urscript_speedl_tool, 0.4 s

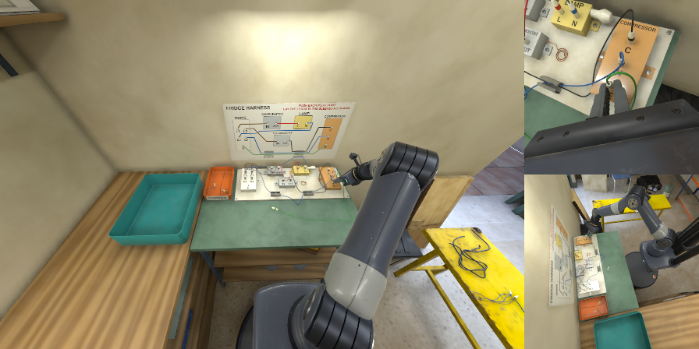R 384 658 614, -36 81 46, 79 0 61, 10. Base. Head 0 45. Camera 728, 0 71 71, 100 0 0

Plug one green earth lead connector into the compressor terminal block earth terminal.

speedl(in_tool([-0.014, -0.003, 0.018, 0.01, -0.02, 0.01]), a=5)
rq_move(254)
set_base([0.000, 0.000, 0.000])
set_head([0.00, 0.00])
